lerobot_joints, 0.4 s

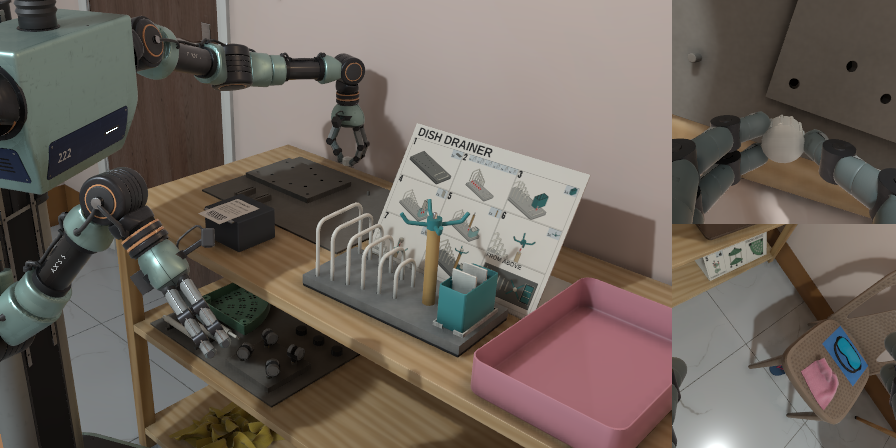R joints 8 14 137 6 -104 62, 503 -284 992, 65 -10 -75, 41 -79 45, 126, tips 0 -75 146, 12 74 147, -12 74 147. L joints 17 68 42 65 -85 -53, 350 767 858, 3 -2 -100, -99 15 -4, 21, tips 0 21 145, 12 -17 146, -12 -17 146. Torso joints 691. Base. Camera 952 -1102 1606, -29 85 -43, 94 33 1
{"right_j1.pos": 7.6, "right_j2.pos": 13.7, "right_j3.pos": 136.8, "right_j4.pos": 6.3, "right_j5.pos": -103.5, "right_j6.pos": 61.6, "right_grip.pos": 100, "right_thumb_x.pos": 0.0, "right_thumb_y.pos": -74.9, "right_thumb_z.pos": 145.6, "right_index_x.pos": 11.5, "right_index_y.pos": 73.7, "right_index_z.pos": 146.7, "right_middle_x.pos": -11.5, "right_middle_y.pos": 73.7, "right_middle_z.pos": 146.7, "left_j1.pos": 16.7, "left_j2.pos": 67.6, "left_j3.pos": 41.7, "left_j4.pos": 64.9, "left_j5.pos": -84.9, "left_j6.pos": -52.5, "left_grip.pos": 16, "left_thumb_x.pos": 0.0, "left_thumb_y.pos": 20.5, "left_thumb_z.pos": 144.8, "left_index_x.pos": 11.5, "left_index_y.pos": -17.1, "left_index_z.pos": 146.5, "left_middle_x.pos": -11.5, "left_middle_y.pos": -17.4, "left_middle_z.pos": 146.4, "t1.pos": 691.0, "forward.pos": 0.0, "left.pos": 0.0, "turn_left.pos": 0.0}

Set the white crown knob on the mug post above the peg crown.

{"right_j1.pos": 7.6, "right_j2.pos": 13.7, "right_j3.pos": 136.8, "right_j4.pos": 6.3, "right_j5.pos": -103.5, "right_j6.pos": 61.5, "right_grip.pos": 100, "right_thumb_x.pos": 0.0, "right_thumb_y.pos": -74.9, "right_thumb_z.pos": 145.6, "right_index_x.pos": 11.5, "right_index_y.pos": 73.6, "right_index_z.pos": 146.8, "right_middle_x.pos": -11.5, "right_middle_y.pos": 73.6, "right_middle_z.pos": 146.8, "left_j1.pos": 11.5, "left_j2.pos": 70.9, "left_j3.pos": 59.6, "left_j4.pos": 76.1, "left_j5.pos": -91.0, "left_j6.pos": -36.0, "left_grip.pos": 5, "left_thumb_x.pos": 0.0, "left_thumb_y.pos": 9.4, "left_thumb_z.pos": 140.9, "left_index_x.pos": 11.5, "left_index_y.pos": -7.3, "left_index_z.pos": 143.4, "left_middle_x.pos": -11.5, "left_middle_y.pos": -8.5, "left_middle_z.pos": 143.5, "t1.pos": 690.9, "forward.pos": 0.1, "left.pos": -0.2, "turn_left.pos": 0.0}
